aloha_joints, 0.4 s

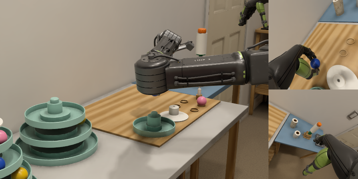R joints 95 63 -57 106 -102 97 -142, 477 -318 294, 0 0 -100, 100 0 0, 96, tips 15 -12 123, 21 106 124, 4 106 125, -13 107 122, -28 104 102. L joints 80 50 -77 108 57 -72 51, 532 184 98, 0 0 -100, -99 16 0, 32, tips 16 -23 124, 24 -70 125, 6 -68 125, -10 -40 58, -22 -40 52. Torso joints 318. Base. Camera -483 1141 543, 73 -62 -30, -65 -76 1
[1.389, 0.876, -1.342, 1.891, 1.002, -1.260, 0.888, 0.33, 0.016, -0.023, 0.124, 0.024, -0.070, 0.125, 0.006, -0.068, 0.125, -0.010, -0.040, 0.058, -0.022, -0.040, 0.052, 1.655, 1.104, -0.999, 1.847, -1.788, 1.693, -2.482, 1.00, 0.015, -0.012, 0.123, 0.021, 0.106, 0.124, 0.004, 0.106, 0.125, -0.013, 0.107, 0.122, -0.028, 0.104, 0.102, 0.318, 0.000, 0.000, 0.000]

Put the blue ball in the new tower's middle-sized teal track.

[1.386, 1.098, -1.272, 1.866, 1.142, -1.210, 0.677, 0.17, 0.017, -0.038, 0.121, 0.023, -0.063, 0.123, 0.006, -0.061, 0.123, -0.010, -0.041, 0.057, -0.022, -0.042, 0.051, 1.655, 1.103, -0.999, 1.846, -1.789, 1.693, -2.482, 1.00, 0.015, -0.012, 0.123, 0.021, 0.106, 0.124, 0.004, 0.106, 0.125, -0.013, 0.107, 0.122, -0.028, 0.104, 0.102, 0.318, 0.000, 0.000, 0.000]
